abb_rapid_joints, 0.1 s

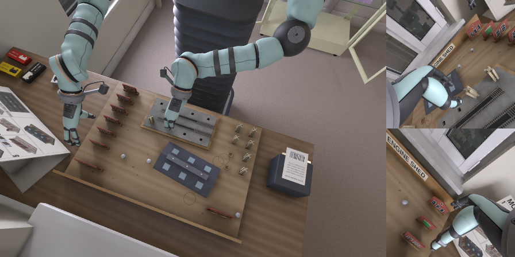R joints 44 22 -21 52 40 -61 34, 633 -247 148, 0 0 -100, 100 0 0, 81, tips 13 -10 103, 18 89 104, 3 90 105. L joints 53 15 -76 72 36 -76 105, 497 -10 106, 4 -1 -100, -100 0 -4, 19, tips 12 -17 104, 13 -62 105, 6 -36 59. Torso joints 385. Base. Camera 770 132 758, -39 -9 -92, -33 94 4
T_ROB_R: MoveAbsJ [43.7,21.9,-21.3,52.0,40.3,-60.7,33.9], vmax, fine, tool0;
T_ROB_R: g_MoveTo 80.6;
T_ROB_R: Set_thumb [12.6,-10.4,103.3];
T_ROB_R: Set_index [17.8,89.0,104.3];
T_ROB_R: Set_middle [3.4,89.6,105.3];
T_ROB_L: MoveAbsJ [52.7,14.7,-75.7,72.2,36.0,-76.1,105.2], vmax, fine, tool0;
T_ROB_L: g_MoveTo 19.0;
T_ROB_L: Set_thumb [12.3,-17.3,104.3];
T_ROB_L: Set_index [12.7,-61.6,105.3];
T_ROB_L: Set_middle [5.7,-36.2,58.6];
Set_torso [384.9];
Set_base [0.0,0.0,0.0];

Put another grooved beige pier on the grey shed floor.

T_ROB_R: MoveAbsJ [43.7,21.9,-21.3,52.0,40.2,-60.7,34.0], vmax, fine, tool0;
T_ROB_R: Set_thumb [12.6,-10.3,103.3];
T_ROB_L: MoveAbsJ [52.2,21.3,-76.0,76.0,36.7,-73.1,103.3], vmax, fine, tool0;
T_ROB_L: g_MoveTo 19.8;
T_ROB_L: Set_thumb [12.4,-16.5,104.2];
T_ROB_L: Set_index [12.8,-62.2,105.3];
T_ROB_L: Set_middle [4.7,-36.6,61.9];
Set_base [0.1,0.0,0.0];
